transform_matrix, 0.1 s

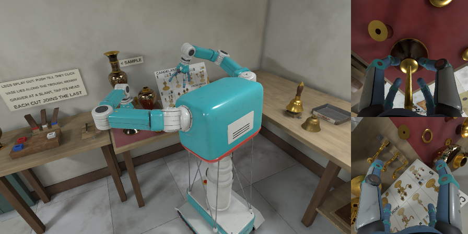R 443 -72 251, 30 16 -94, 93 -26 26, 126, tips 0 -73 123, 72 0 123, 0 72 123, -72 0 123. L 500 313 83, 0 0 -100, -15 -99 0, 54, tips 0 34 123, 34 0 122, 0 -33 122, -33 0 123. Base. Camera -555 665 735, 70 -47 -53, -60 -80 -9
right matrix: 0.203 0.931 0.302 0.443 0.952 -0.260 0.162 -0.072 0.229 0.255 -0.939 0.251; gripper: 0.126; thumb: 0.000 -0.073 0.123; index: 0.072 0.000 0.123; middle: 0.000 0.072 0.123; ring: -0.072 0.000 0.123
left matrix: 0.989 -0.150 -0.001 0.500 -0.150 -0.989 -0.001 0.313 0.000 0.001 -1.000 0.083; gripper: 0.054; thumb: 0.000 0.034 0.123; index: 0.034 0.000 0.122; middle: 0.000 -0.033 0.122; ring: -0.033 0.000 0.123
base: 0.000 0.000 0.000

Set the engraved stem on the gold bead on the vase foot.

left matrix: 0.989 -0.150 -0.001 0.501 -0.150 -0.989 0.000 0.313 -0.001 0.000 -1.000 0.108; gripper: 0.055; index: 0.035 0.000 0.123; middle: 0.000 -0.034 0.123; ring: -0.034 0.000 0.123
